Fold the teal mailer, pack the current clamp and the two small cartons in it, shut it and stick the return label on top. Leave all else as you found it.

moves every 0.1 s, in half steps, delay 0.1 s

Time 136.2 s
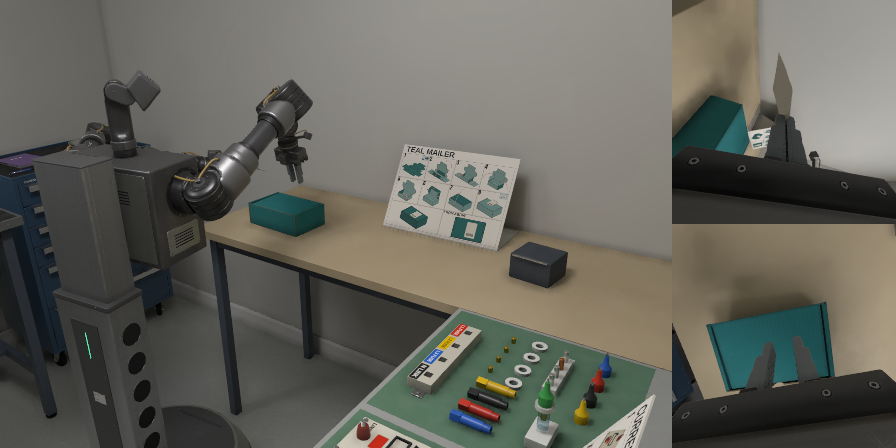C522 R459651742512598514577500436024e458570671 L410647771594514532512401508000e286613759

R502490528 L572522414e585528507
L576524411e595530503
R504498497502500500500 L580522404e604534497
L579520406e604538489
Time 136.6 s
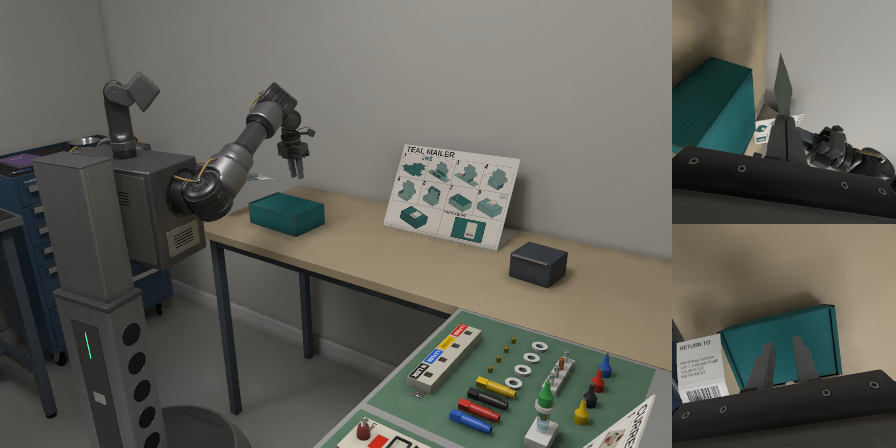C522 R460649746509599510576500435024e452572676 L429652749594514532512401508000e307619759

L575524409e609540482
L570526414e605536474
L565522421e594538470
L551516440e568528474
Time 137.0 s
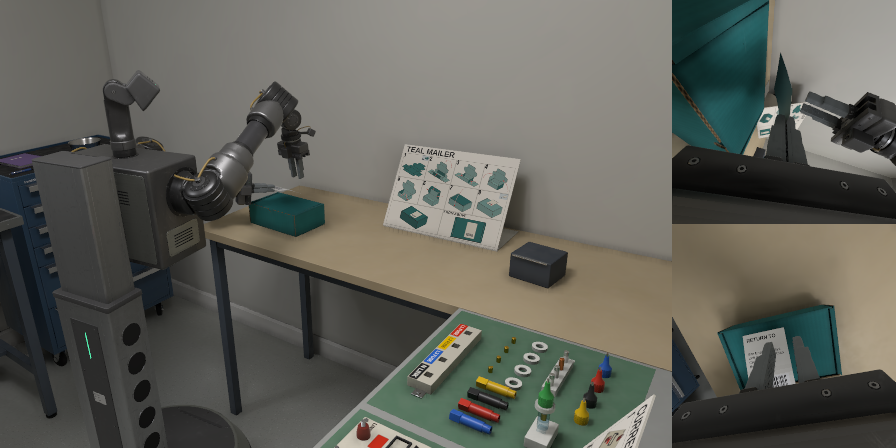C522 R460649746509599511576500435024e453572676 L442657733594514532512401508000e329628754

L525506470
hold
L496500501
hold
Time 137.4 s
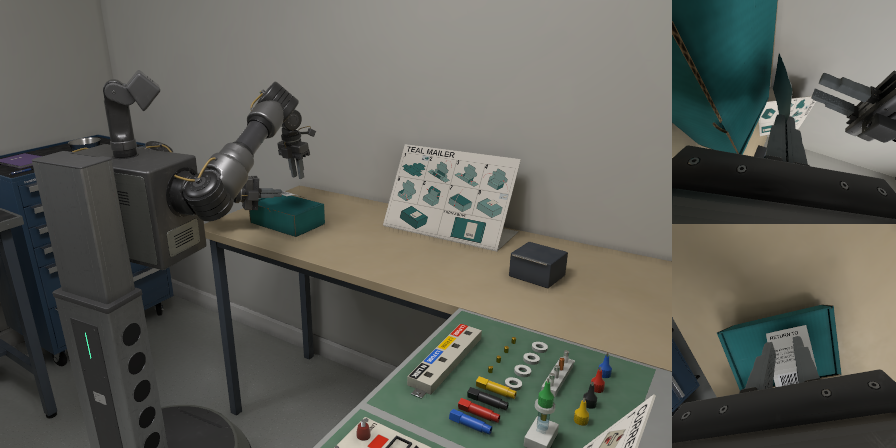C522 R459649746509599511576500435024e453572676 L445658729594514532511401508000e333629752

hold
R499520496 L500516498498500502500
R497540495 L497530496495500505500
R495548495 L497532496495500505500
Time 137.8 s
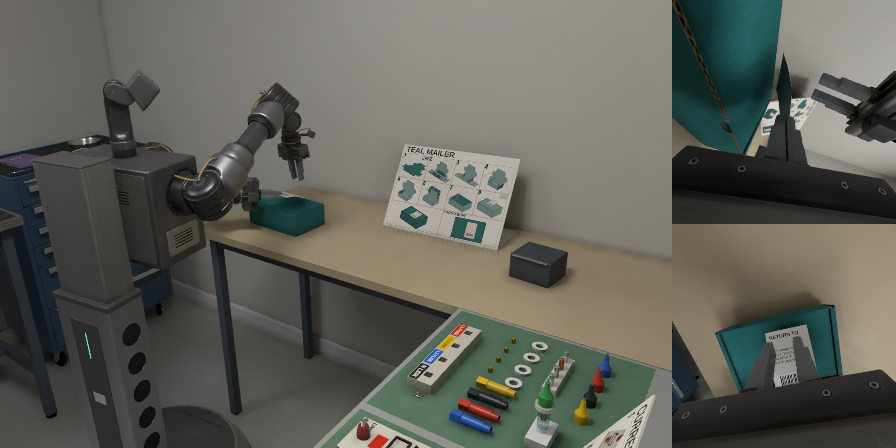C522 R459654745509599511576500435024e454574676 L445661729593516532513401510000e333631752

R497548495 L497528496496500503500
R497560495 L497524496
R497568495 L497518496498500500500
R498556498
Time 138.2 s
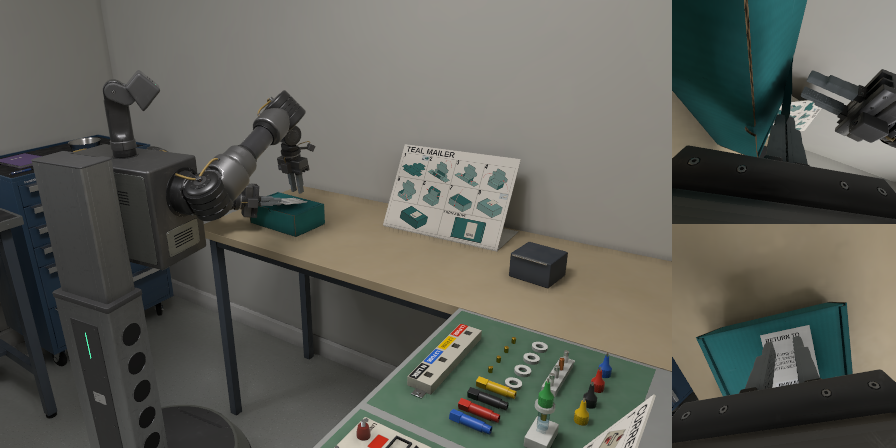C522 R458666744509599511576500435024e458581677 L444666728593518532515402512000e333635751

R500536500
R500514500
R500504498
hold
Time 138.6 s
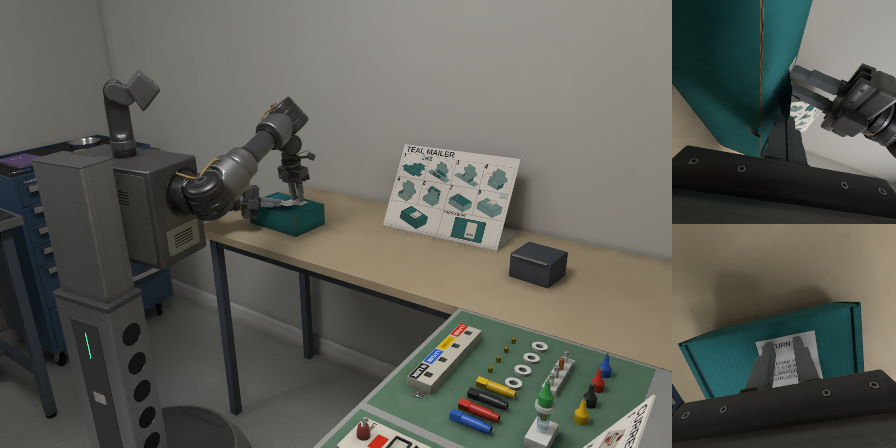C522 R458671744509599511576500435024e459583678 L444667728593518532515402512000e333635751

hold
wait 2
L498500498
hold
hold
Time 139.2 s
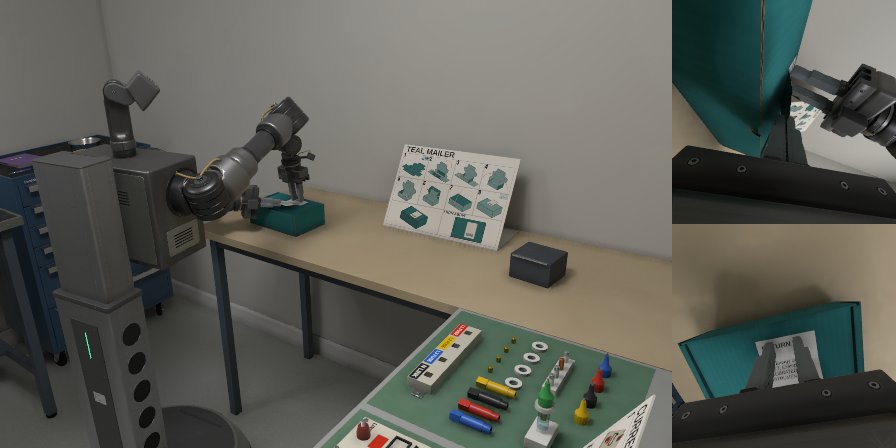C522 R458671744509599511576500435024e460583678 L444667728593518532515402512000e333635751

hold
L498496498500500502512
L495494497
L482494493e499492504
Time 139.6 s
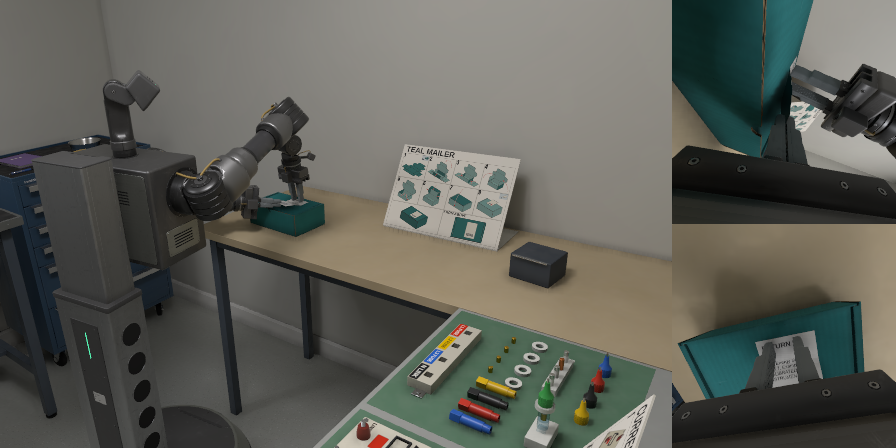C522 R458671744509599511576500435024e460583678 L444666728593518531515402513010e332634752

L469496490
L470500492
L476504495
L489512496
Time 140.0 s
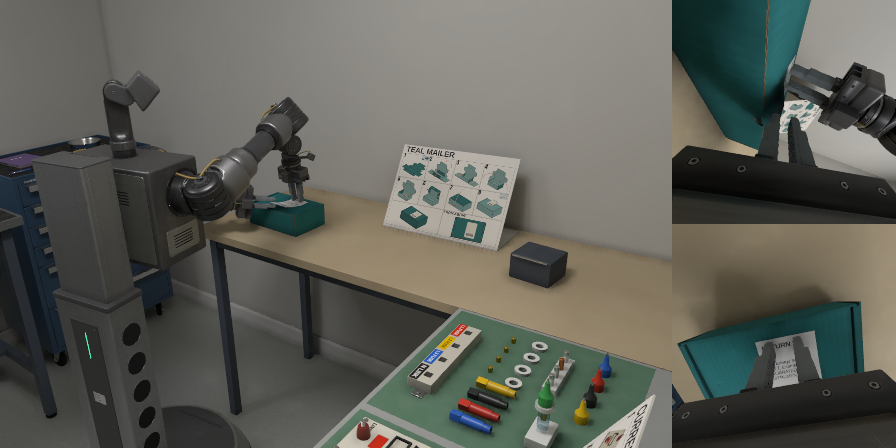C522 R458671744509599511576500435024e459583678 L438666726593519531515402512012e330635753

R500502498 L498518498
R494504493 L500514500
R487504484
R478504474
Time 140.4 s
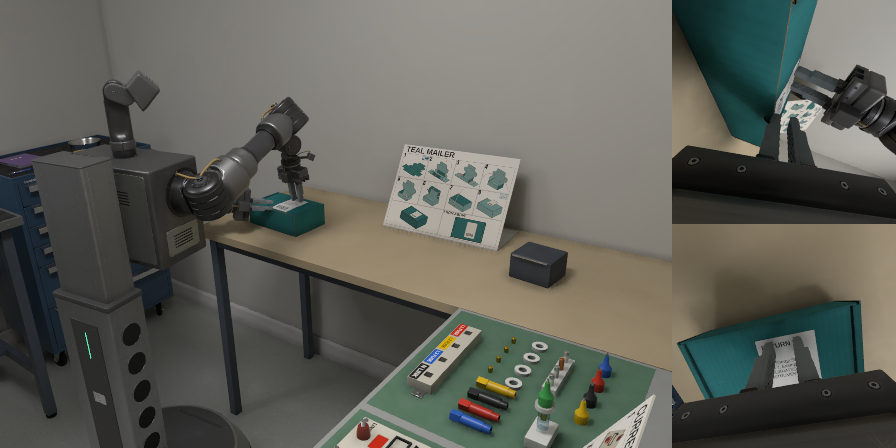C522 R457671743510599511576500435024e460583677 L437668726593518531515402512011e329637752

R473504467
R468504462
R467504460e511486485
R465504460e509486486
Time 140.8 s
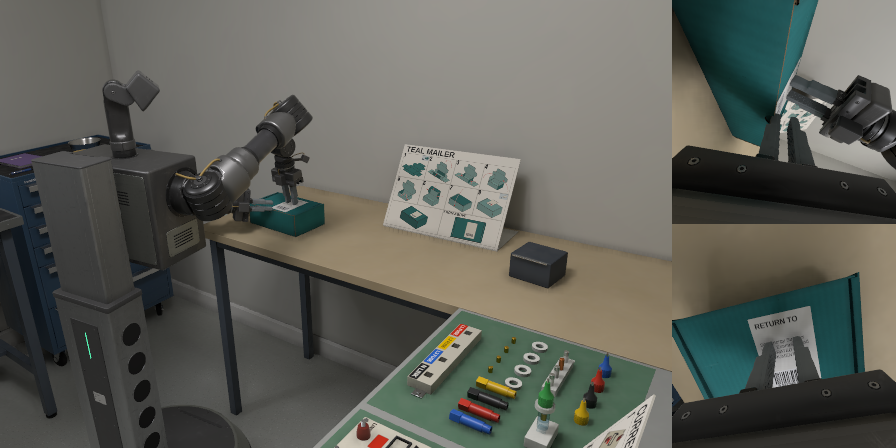C522 R451671735510599511576500435024e464580673 L437668726593518531515402512011e329637752

R468504464e508490488 L502506502500498500500
R471504467
R479500476 L502502502
R489482488 L496480499e499474506
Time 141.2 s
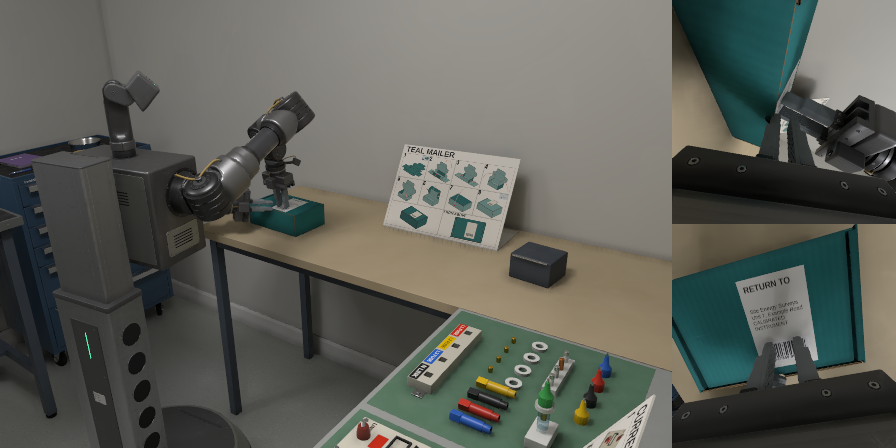C522 R445671729510599511576500435024e465578671 L437668725593517532514402512011e330638752

R500464498 L489460498
R502470500 L491466498
R500488500
L500498500
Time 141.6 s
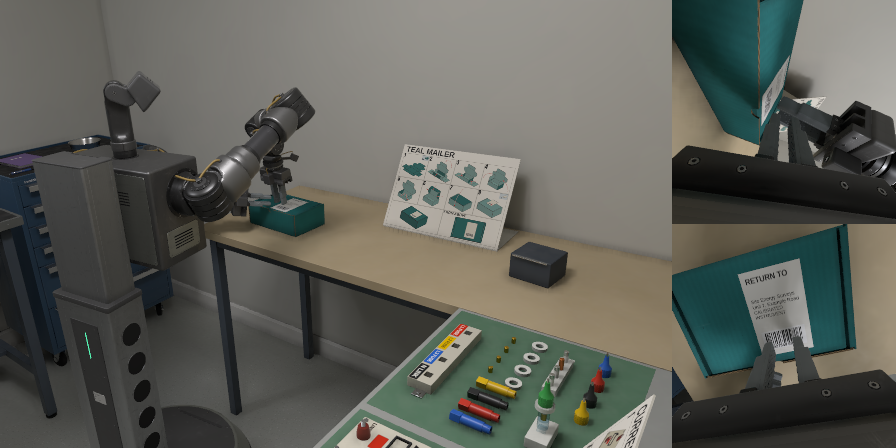C522 R444666728509599511576500435024e465575669 L436662725593518532515402512012e329633753

hold
hold
hold
R498498498
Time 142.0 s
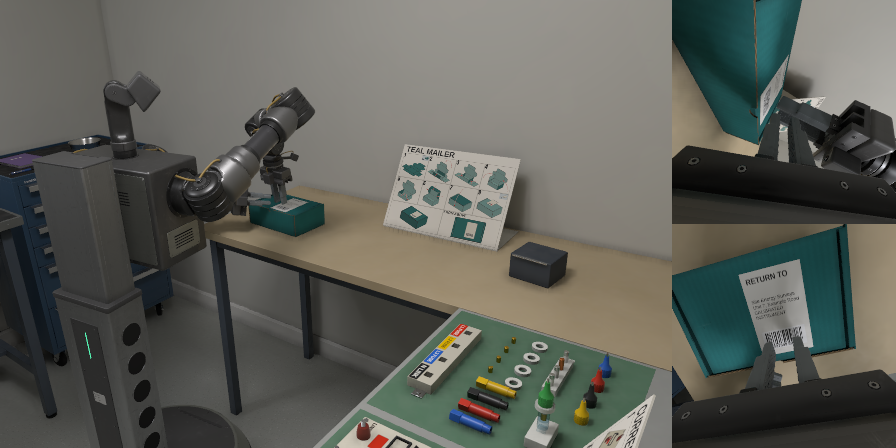C522 R444666728509599511576500435024e465575669 L436662725593518532515402512012e329632753

hold
hold
hold
R517462492500500500526 L469478519500500500528
